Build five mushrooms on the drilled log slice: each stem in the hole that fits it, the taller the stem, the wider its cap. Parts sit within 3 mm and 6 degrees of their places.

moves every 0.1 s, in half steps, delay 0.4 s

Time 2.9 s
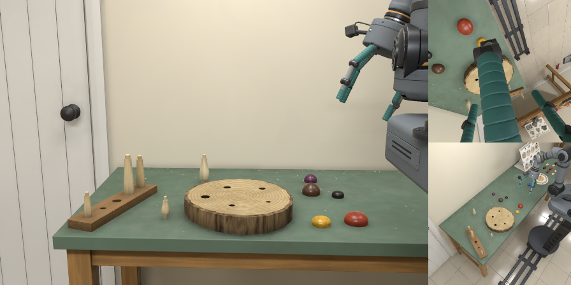C513 R586540513459591496515503401128e604437470

hold
R500494500
R500480500e500482500
R500464500e500464500
R500454500e500456498
R500450500e500458496
R500454500e500458498
R500460500e500458502
R500468500e501460508
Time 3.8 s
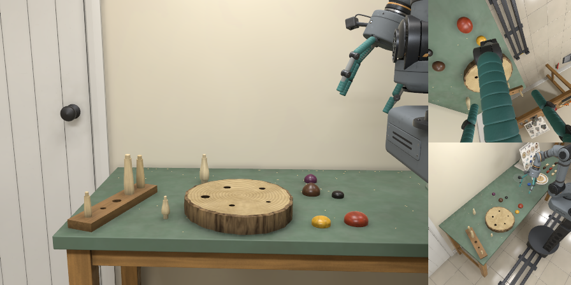C513 R586535513459591496515503401128e603433470

R500482500e503472508
Re502488504
hold
hold
hold
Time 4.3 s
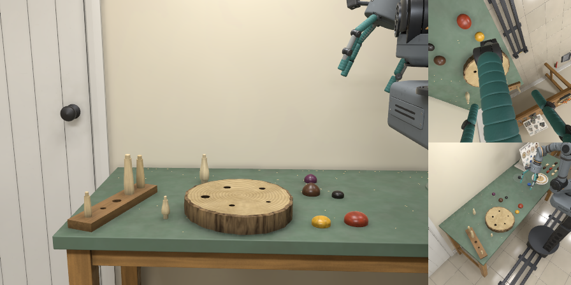C513 R586524513459591496515503401128e604420470

hold
B500506500
B500519500
B500534500
B500547500
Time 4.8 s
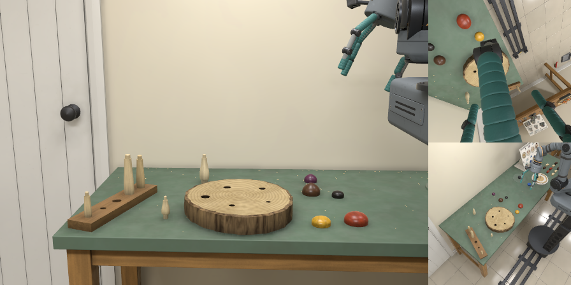C513 R586524513459591496515503401128e604420470

B500556500
B499559500
B499557500
B500549500
B500538500
